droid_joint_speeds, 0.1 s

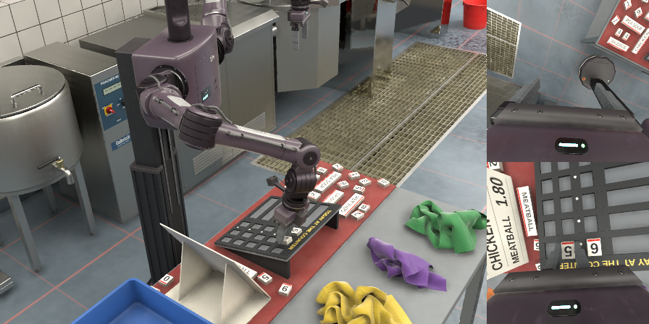R joints 101 43 -124 85 -75 19 148, 469 -299 104, -24 0 -97, 33 94 -8, 25. L joints 20 142 -15 115 -77 48 105, 311 460 403, 0 0 -100, 0 -100 0, 110. Torso joints 787. Base. Camera 852 -1497 1145, -32 78 -53, 94 35 -6

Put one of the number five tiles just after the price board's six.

[-0.06, 0.01, 0.02, -0.11, 0.04, 0.17, -0.18, 0.85, -0.01, 0.00, 0.01, -0.01, 0.00, 0.00, 0.00, 0.00, -0.001, 0.000, 0.000, 0.00]
